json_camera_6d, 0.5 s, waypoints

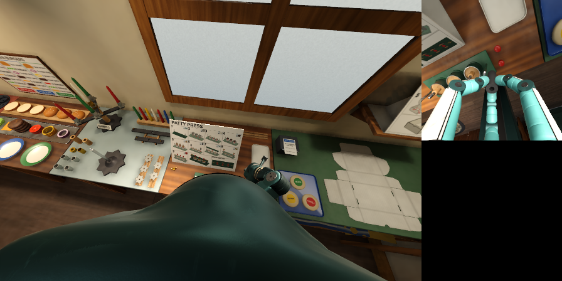R 197 207 711, 1 51 86, 42 78 -47, 16, tips 0 -14 152, 14 8 152, -16 9 151. Base. Camera 887, 0 -51 -86
{"arm": {"position": [0.197, 0.207, 0.711], "rotation": [0.907, -0.364, 0.210, 0.420, 0.778, -0.468], "gripper": 0.016, "thumb": [0.000, -0.014, 0.152], "index": [0.014, 0.008, 0.152], "middle": [-0.016, 0.009, 0.151]}, "base": [0.000, 0.000, 0.000]}

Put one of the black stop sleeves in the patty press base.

{"arm": {"position": [0.170, 0.208, 0.705], "rotation": [0.932, -0.310, 0.186, 0.362, 0.801, -0.478], "gripper": 0.001, "thumb": [0.000, -0.005, 0.147], "index": [0.002, 0.001, 0.145], "middle": [-0.004, 0.002, 0.145]}, "base": [0.000, 0.000, 0.000]}
